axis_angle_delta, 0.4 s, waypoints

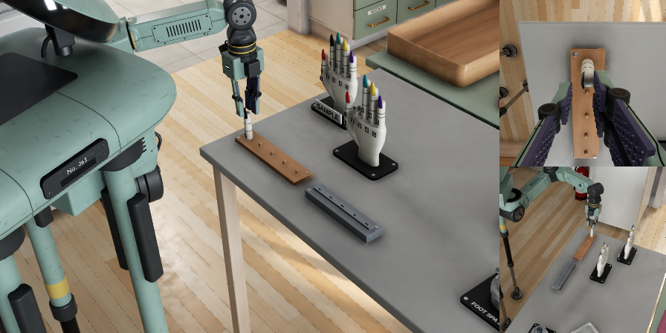R 681 63 107, -2 1 -100, 94 -33 -2, 23. Base. Camera -509 -884 1034, 63 51 -59, 58 -81 -7

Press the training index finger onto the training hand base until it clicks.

position: 0.1 0.1 -0.1; rotation: 0.01 -0.18 0.98 1.5; gripper: 3.1
base: 0.0 0.0 0.0
